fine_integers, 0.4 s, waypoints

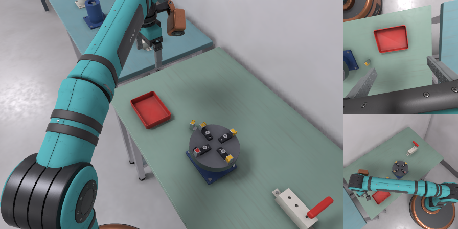R 534 434 247, 0 0 -100, 0 100 0, 110. Camera 209 -169 779, 35 51 -78, 82 -57 0
53377,43450,24692,-28,-31386,29,11000

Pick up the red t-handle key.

55830,28689,23224,-296,-31404,51,11000
